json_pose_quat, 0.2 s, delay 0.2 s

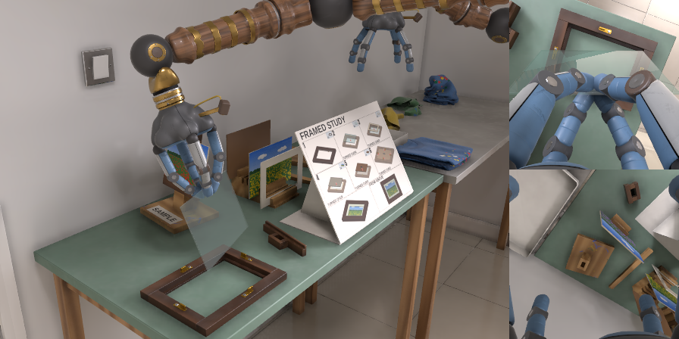R 717 -195 1131, 0 0 -100, 0 100 0, 195, tips 0 -110 179, 109 0 179, 0 109 179, -109 0 179. L 549 695 1006, -36 -13 -92, -88 38 29, 3, tips 0 11 178, 12 0 178, 0 -12 178, -12 -1 178. Base. Camera -210 1306 1433, 66 -65 -37, -70 -71 0
{"right": {"position": [0.717, -0.195, 1.131], "rotation": [0.001, 0.000, -1.000, 0.000], "gripper": 0.195, "thumb": [0.000, -0.110, 0.179], "index": [0.109, 0.000, 0.179], "middle": [0.000, 0.109, 0.179], "ring": [-0.109, 0.000, 0.179]}, "left": {"position": [0.549, 0.695, 1.006], "rotation": [0.190, 0.554, -0.809, -0.047], "gripper": 0.003, "thumb": [0.000, 0.011, 0.178], "index": [0.012, 0.000, 0.178], "middle": [0.000, -0.012, 0.178], "ring": [-0.012, -0.001, 0.178]}, "base": [0.000, 0.000, 0.000]}

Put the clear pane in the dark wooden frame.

{"left": {"position": [0.539, 0.713, 0.948], "rotation": [0.187, 0.502, -0.843, -0.051], "gripper": 0.000, "thumb": [0.000, -0.003, 0.170], "index": [-0.008, -0.002, 0.165], "middle": [0.000, 0.010, 0.165], "ring": [0.009, 0.004, 0.165]}}
